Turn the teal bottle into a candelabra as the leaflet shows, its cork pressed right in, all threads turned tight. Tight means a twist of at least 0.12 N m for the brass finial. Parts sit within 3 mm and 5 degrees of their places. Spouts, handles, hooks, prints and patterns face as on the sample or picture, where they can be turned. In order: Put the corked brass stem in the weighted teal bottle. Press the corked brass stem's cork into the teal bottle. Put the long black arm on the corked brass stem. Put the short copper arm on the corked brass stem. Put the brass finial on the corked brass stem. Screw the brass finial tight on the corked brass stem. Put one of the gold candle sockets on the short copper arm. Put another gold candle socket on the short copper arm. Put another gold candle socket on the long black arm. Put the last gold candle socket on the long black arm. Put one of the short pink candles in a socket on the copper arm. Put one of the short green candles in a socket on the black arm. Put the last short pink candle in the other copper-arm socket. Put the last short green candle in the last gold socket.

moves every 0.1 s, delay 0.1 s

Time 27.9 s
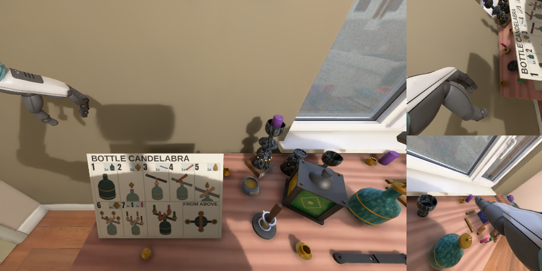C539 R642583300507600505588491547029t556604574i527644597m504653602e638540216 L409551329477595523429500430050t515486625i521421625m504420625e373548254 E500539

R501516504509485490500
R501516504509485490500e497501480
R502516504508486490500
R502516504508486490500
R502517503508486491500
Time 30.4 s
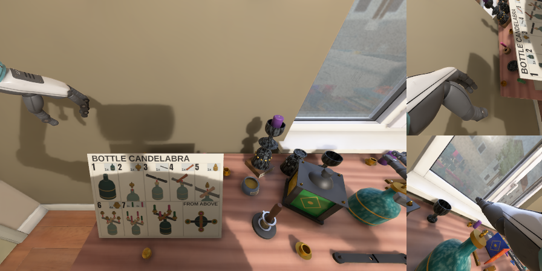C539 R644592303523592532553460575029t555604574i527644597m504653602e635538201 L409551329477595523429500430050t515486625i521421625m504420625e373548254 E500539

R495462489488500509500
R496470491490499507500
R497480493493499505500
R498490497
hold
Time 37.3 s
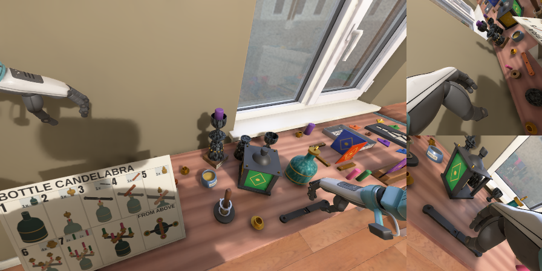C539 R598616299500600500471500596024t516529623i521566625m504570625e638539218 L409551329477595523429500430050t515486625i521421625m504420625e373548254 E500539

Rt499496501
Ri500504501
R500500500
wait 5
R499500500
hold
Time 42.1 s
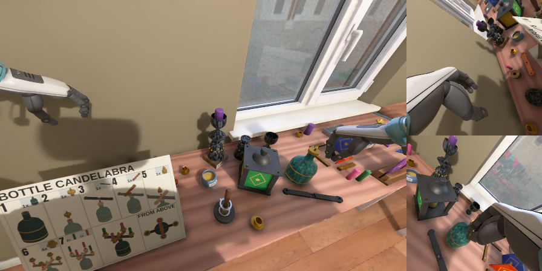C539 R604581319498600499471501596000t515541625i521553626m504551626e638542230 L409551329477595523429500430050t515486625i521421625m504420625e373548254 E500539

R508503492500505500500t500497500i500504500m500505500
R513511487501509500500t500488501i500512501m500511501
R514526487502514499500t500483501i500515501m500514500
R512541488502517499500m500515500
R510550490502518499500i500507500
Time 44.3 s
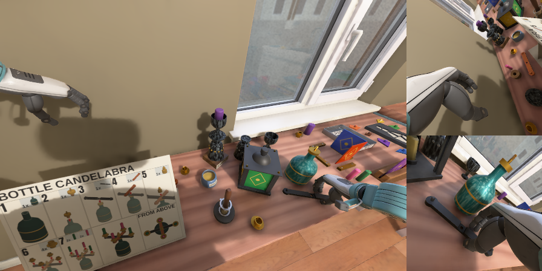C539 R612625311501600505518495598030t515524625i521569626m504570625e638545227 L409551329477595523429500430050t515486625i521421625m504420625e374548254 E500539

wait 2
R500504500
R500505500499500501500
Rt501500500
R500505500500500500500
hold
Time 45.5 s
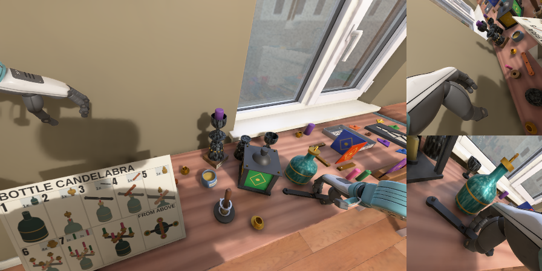C539 R612626311500600502518498598027t514525624i521566626m504567625e638546227 L409551329477595523429500430050t515486625i521421625m504420625e374548254 E500539

Rt501505500i500494500m500495500
Rt501505500i500494500m500495500
Rt501506500i500493500m500495500
Rt501507500m500495500
R501501501t501502499i500499499m500495500
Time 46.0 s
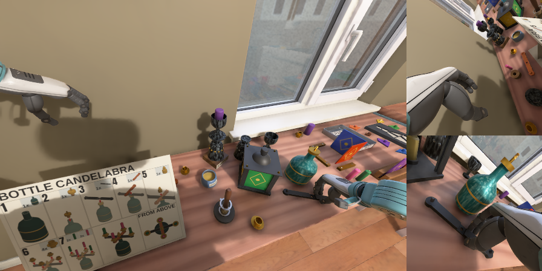C539 R612625311500600502518498598017t514528625i522559626m504560626e638546227 L409551329477595523429500430050t515486625i521421625m504420625e374548254 E500539

R501500501t501502499m500497500
R501497500t501512497i499491497m500498498
R500493500t502520495i499487496m500497497
R500490500t502525493i498484495m500494497
R500489500t502523493m500493497
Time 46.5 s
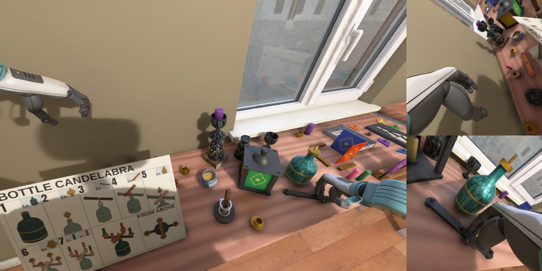C539 R612624310501600502518498598014t515529625i522557626m504558625e638545227 L409551329477595523429500430050t515486625i521421625m504420625e373548254 E500539

R500489500i498484494
R500490500
R500494500i500483493
R500496500
hold
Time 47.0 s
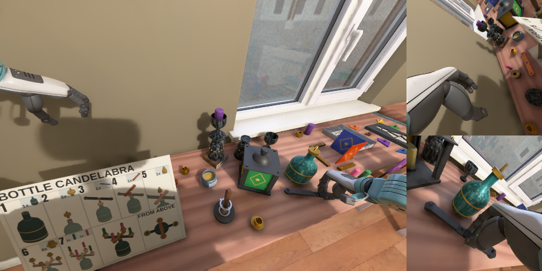C539 R612620310501600502518498598013t514530625i520557626m504558625e638544225 L409551329477595523429500430050t515486625i521421625m504420625e373548254 E500539

hold
hold
R500496500
R500492500
R500486500
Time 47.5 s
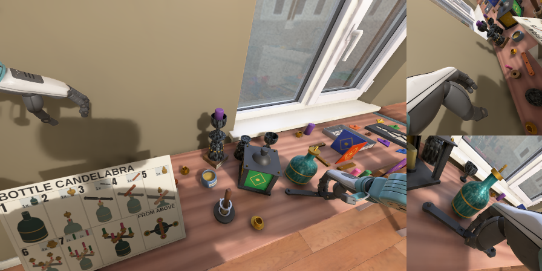C539 R612619310501600502518498598013t514529625i521557626m504558625e638543225 L409551329477595523429500430050t515486625i521421625m504420625e373548254 E500539

R500483500
R500482500
R500485500
R500490500
R500493501
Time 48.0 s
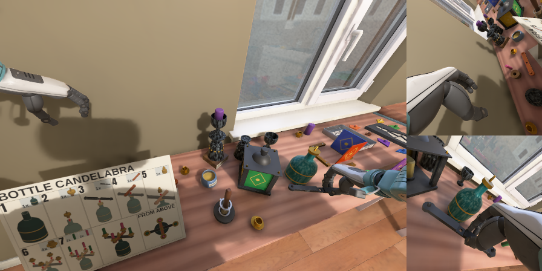C539 R612611310501600502518498598013t514529625i521557626m504558625e638541222 L409551329477595523429500430050t515486625i521421625m504420625e373548254 E500539

R500496500
hold
hold
hold
R499490504500497501500
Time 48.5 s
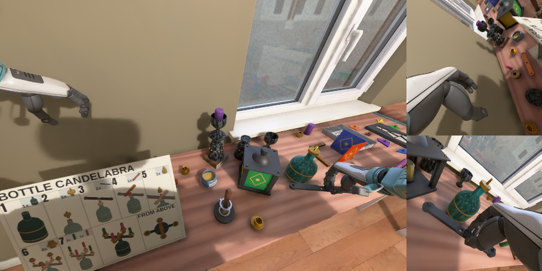C539 R612609310501600502518498598013t514529625i521557626m504558625e638541222 L409551329477595523429500430050t515486625i521421625m504420625e373548254 E500539

R499479508500495502500
R499466512500492502500
R499459514500490502500
R498453517500489503500
R498452518500489503500
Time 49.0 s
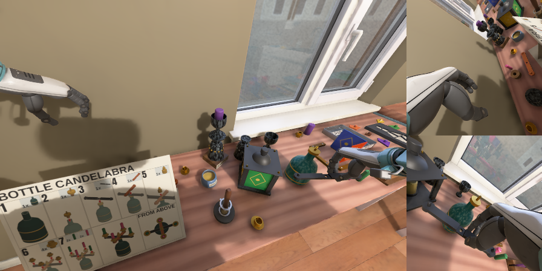C539 R612594316497600502505499600013t514529625i521557626m504558625e638540222 L409551329477595523429500430050t515486625i521421625m504420625e373548254 E500539

R497452518500488503500
R497453519500488503500
R497460526500488504500
R496472534500487504500e493506542
R495496534500487503500
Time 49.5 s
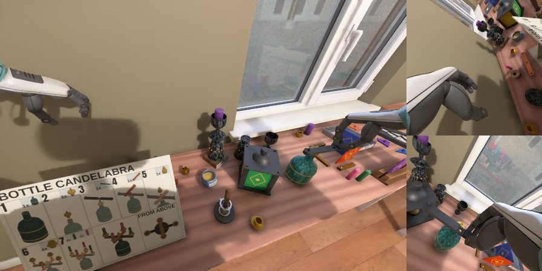C539 R610572327491600500484498599013t514529625i521557626m504558625e637543234 L409551329477595523429500430050t515486625i521421625m504420625e373548254 E500539

R496514528501489502500
R498522516500493501500
R500518506500497501500
R500510500
R500504499
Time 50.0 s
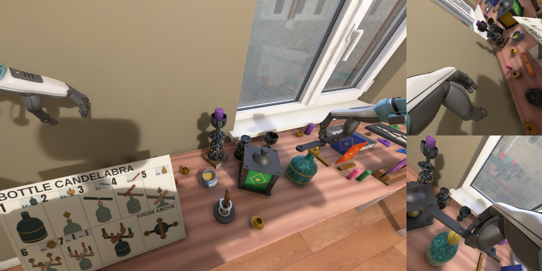C539 R609577337488599499470498595013t514529625i521557626m504558625e634546246 L409551329477595523429500430050t515486625i521421625m504420625e373548254 E500539

hold
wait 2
R500502500500500499500
R500504500
R500505500
R501504500
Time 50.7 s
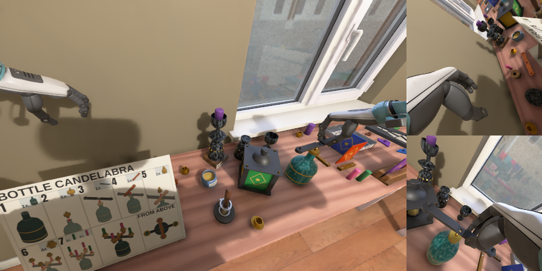C539 R608579337489599499470498595013t514529625i521557626m504558625e634546246 L409551329477595523429500430050t515486625i521421625m504420625e373548254 E500539

R501506500
R500508500
R500509500
R500509500
R500507499
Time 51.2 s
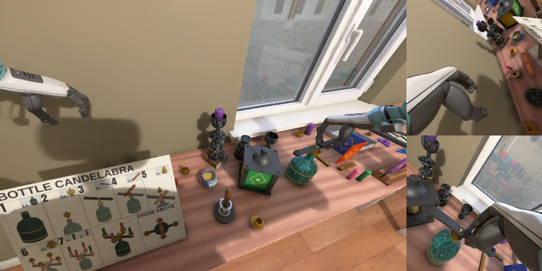C539 R609583337489599499470498596013t514529625i521557626m504558625e634547245 L409551329477595523429500430050t515486625i521421625m504420625e373548254 E500539

R500505500
R500502500
hold
hold
hold
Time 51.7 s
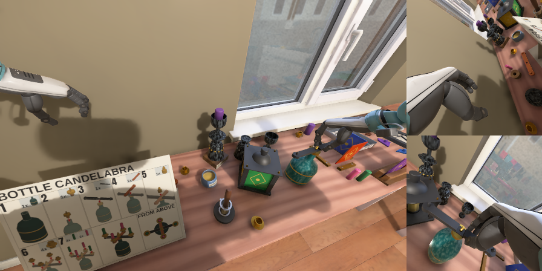C539 R609585337489599499470498596013t514529625i521557626m504558625e634547245 L409551329477595523429500430050t515486625i521421625m504420625e373548254 E500539

hold
Rt501511497i499492497m500497498
R500499500t499500500i500499500m500499500
R500498500t500499500i500501500m500501500
R500498500t500499500i500502500m500502500
R500497500t500499500i500502500m500503500
R500496500t500498500i500503500m500503500
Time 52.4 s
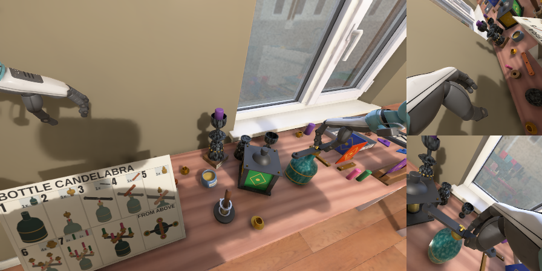C539 R609585337489599499470498596017t513527625i521558627m504559625e634547245 L409551329477595523429500430050t515486625i521421625m504420625e373548254 E500539

R500489500t501495499i500509499m500507500
R499481500t501498499i500508499
R496474499500498499500t501501499i500506499
R491471496500495499500t501503500i500502500
R476476489500493499500m501500500
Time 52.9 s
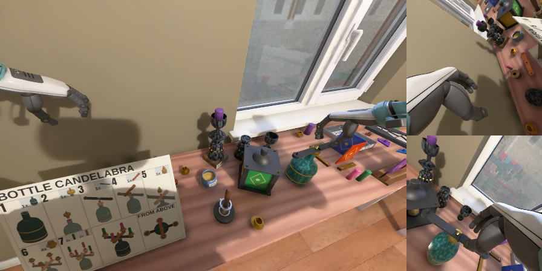C539 R608577337489599499470498595027t514524624i521567626m503566625e634546246 L409551329477595523429500430050t515486625i521421625m504420625e373548254 E500539

R461484483501492499500
R452491479501492499500
R449496478500492499500
R448499478500492499500
R449499479500492499500e497498508
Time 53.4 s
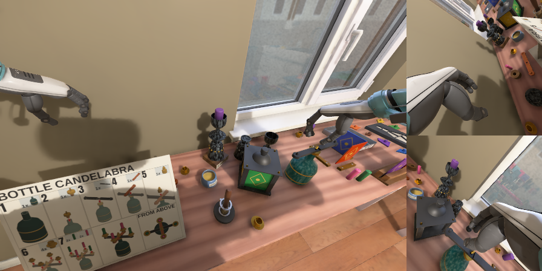C539 R589569328492600499457498590025t515527625i521567626m504567625e634545246 L409551329477595523429500430050t515486625i521421625m504420625e373548254 E500539

R451498480500492500500
R456498481500493500500
R466499485500494500500
R477499490500496500500
R489500495
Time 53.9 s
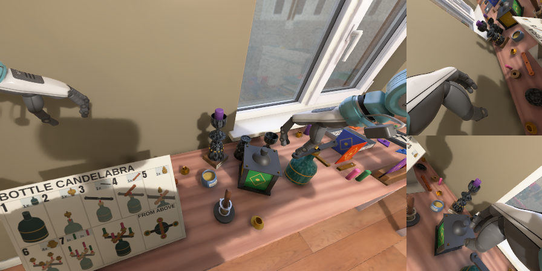C539 R565569318494600498446498584025t515527625i521567626m504567625e632545252 L409551329477595523429500430050t515486625i521421625m504420625e374548254 E500539

R496500499
hold
hold
hold
R501497499 L500497499
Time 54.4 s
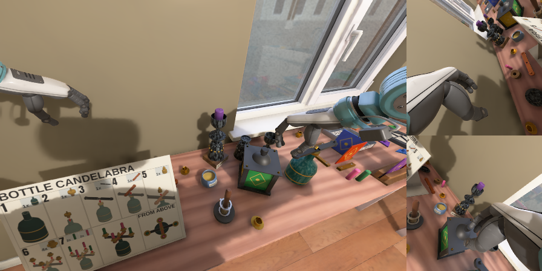C539 R562569317493600498444498583025t515527625i521567626m504567625e631545254 L409551329477595523429500430050t515486625i521421625m504420625e373548254 E500539

R501490499501500500500e498499500 L500490499e503497503
R500480499e495496502 L500480498501500500500e506491504
R500474499e493492503 L500474498e507485504
R500474499e492490504 L500473499e508482505
R500477500e493490503 L500477501e507482504
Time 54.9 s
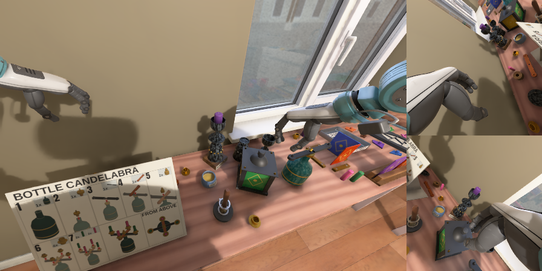C539 R562567320493600499444497583025t515527625i521567626m504567625e630550258 L409549332478594524429501430050t515486625i521421625m504420625e375551259 E500539

R500480501e493490502 L500481501e506484502
R500483501e493491501 L500484501e506485501
R500489501e493493500 L500489502499500500500e505487499
R500497501499500500500e495500500 L500497502e503495500
hold
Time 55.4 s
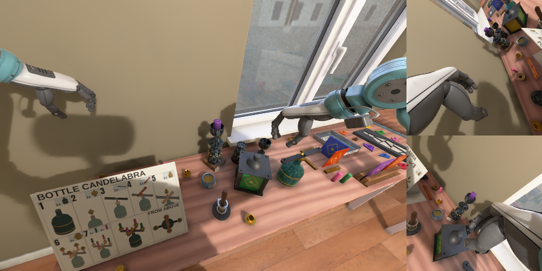C539 R562569325493600499444497583025t515527625i521567626m504567625e626556263 L409551338478595523429500430050t515486625i521421625m504420625e379554265 E500539

hold
hold
hold
R500500500
B500500505
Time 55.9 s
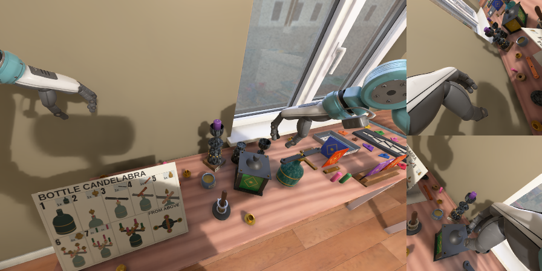C539 R562569325493600498444498583025t515527625i521567626m504567625e625557264 L409552338478595523428500430050t515486625i521421625m504420625e379554265 E500539

B500500516
B500500530
B500500543
B500500554
B500500562
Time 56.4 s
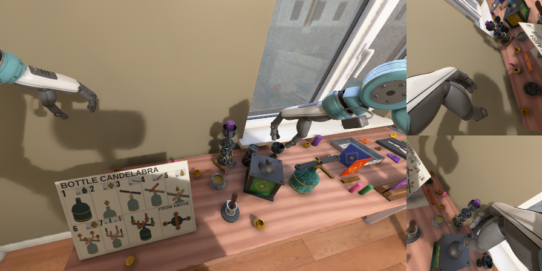C539 R562569326493600498444498583025t515527625i521567626m504567625e627557261 L409552338477595523429500430050t515486625i521421625m504420625e380553267 E500539

B500500569
B500500573
B500500574
B500500572
B500500568
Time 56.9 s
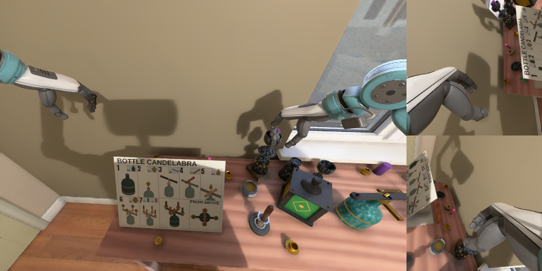C539 R562569326493600498444498583025t515527625i521567626m504567625e627557260 L409552338478595523429500430050t515486625i521421625m504420625e381554268 E500539

B500500562
B500500553
B500500542
B500500530
B500500516
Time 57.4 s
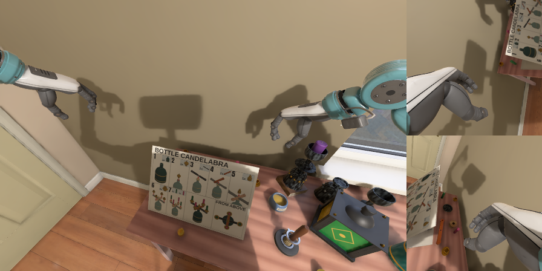C539 R562569326493600498444498583025t515527625i521567626m504567625e626557262 L409552338478595523428500430050t515486625i521421625m504420625e380554266 E500539

hold
hold
B500500500 E500501
E500508
E500517
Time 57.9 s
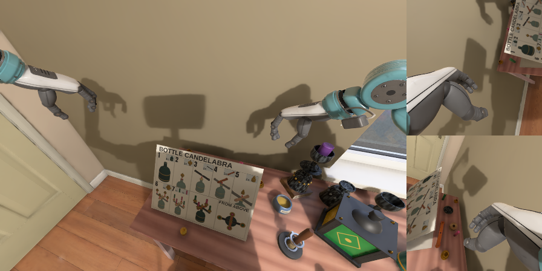C539 R562569326493600498444498583025t515527625i521567626m504567625e625557264 L409552338477595523428500430050t515486625i521421625m504420625e379553265 E500540

E500520
hold
hold
hold
hold
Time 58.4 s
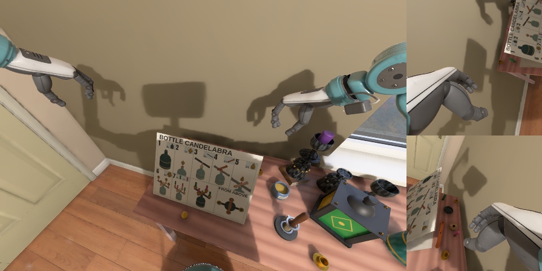C544 R562568326493600498444498583025t515527625i521567626m504567625e625555264 L409550338477595523429500430050t515486625i521421625m504420625e379552265 E500544

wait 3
R498511500500498500500t500502500i500498500
R496524501500495499500t501508498i500494498m500497499
R494538501501492499500t501503499i500497499m500499499
R492546502501490499500t501509498i500494499m500497499
R491552501501489498500t500499500i500501500m500500501
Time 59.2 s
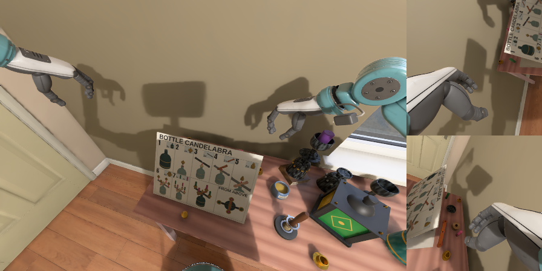C544 R561576327494600498439498579017t516532623i521563624m504565625e626559263 L409550338477595523429500430050t515486625i521421625m504420625e379552265 E500544

R490554502501489498500t500505499i500497499m500498500
R490554502501489499500t499495502i500503501m500500501
R491554502501489499500t499496501
R491554502501489498500
R491553501501489498500
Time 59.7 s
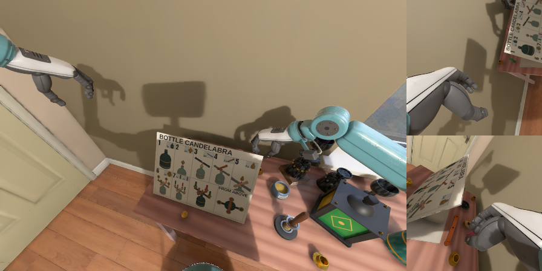C544 R556604328497600499424499566017t515531624i521563625m504564625e623570260 L409550338477595523429500430050t515486625i521421625m504420625e379552265 E500544

R492550501501490499500t500499500
R493546501501491499500
R496535501501494499500
R498523500
R500511500
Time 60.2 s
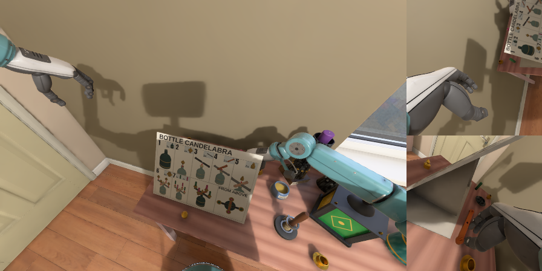C544 R553629328500600500415500552020t515529624i521564625m504564626e617579261 L409550338477595523429500430050t515486625i521421625m504420625e379552265 E500544

hold
R500500500
hold
hold
R500507501
R500514501
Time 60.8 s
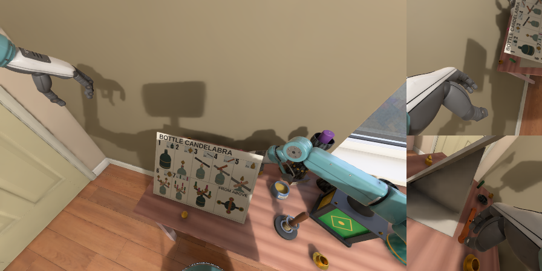C544 R552632328500600500414500552020t515529624i521564625m504564626e617580260 L409550338477595523429500430050t515486625i521421625m504420625e379552265 E500544

R500517501
R500514500
R500508500
hold
hold
